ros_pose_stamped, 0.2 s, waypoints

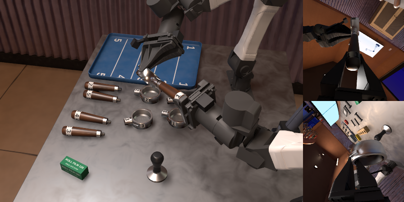R 410 -103 231, 32 87 -38, -53 -17 -83, 8. L 316 23 233, 59 -80 5, 77 55 -31, 29. Camera 404 690 819, -2 -75 -66, -100 2 0
right_pose: {position: {x: 0.4102, y: -0.1031, z: 0.2310}, orientation: {x: -0.764, y: 0.326, z: 0.029, w: 0.557}}
right_gripper: {position: 0.0078}
left_pose: {position: {x: 0.3161, y: 0.0233, z: 0.2325}, orientation: {x: 0.209, y: 0.656, z: -0.425, w: 0.588}}
left_gripper: {position: 0.0288}

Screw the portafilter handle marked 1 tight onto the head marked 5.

right_pose: {position: {x: 0.4102, y: -0.1031, z: 0.2310}, orientation: {x: -0.763, y: 0.327, z: 0.030, w: 0.557}}
right_gripper: {position: 0.0000}
left_pose: {position: {x: 0.3171, y: 0.0238, z: 0.2327}, orientation: {x: 0.372, y: 0.573, z: -0.331, w: 0.651}}
left_gripper: {position: 0.0188}
